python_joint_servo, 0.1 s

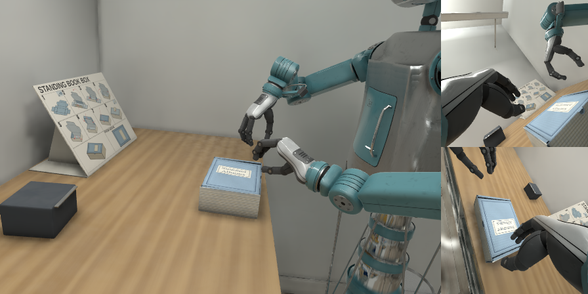R joints 61 25 -62 114 46 -90 39, 435 -44 154, -12 -8 -99, 83 54 -14, 47, tips 15 16 124, 21 78 126, 4 78 125. L joints 24 71 -63 122 -98 -31 157, 431 177 163, 62 -58 -53, -49 24 -84, 19, tips 15 -30 125, 21 -64 125, 4 -64 125. Torso joints 366. Base. Camera 499 918 439, 5 -95 -32, -99 -8 8
right.servo_j([1.062, 0.445, -1.078, 1.998, 0.804, -1.573, 0.688])
right.gripper.move(0.047)
right.move_thumb(0.015, 0.016, 0.124)
right.move_index(0.021, 0.078, 0.126)
right.move_middle(0.004, 0.078, 0.125)
left.servo_j([0.422, 1.231, -1.102, 2.122, -1.711, -0.549, 2.747])
left.gripper.move(0.019)
left.move_thumb(0.015, -0.030, 0.125)
left.move_index(0.021, -0.064, 0.125)
left.move_middle(0.004, -0.064, 0.125)
torso.move(0.366)
base.move(0.000, 0.000, 0.000)

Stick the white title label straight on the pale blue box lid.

right.servo_j([1.050, 0.557, -1.027, 2.118, 0.796, -1.589, 0.761])
left.servo_j([0.422, 1.232, -1.102, 2.123, -1.710, -0.549, 2.746])
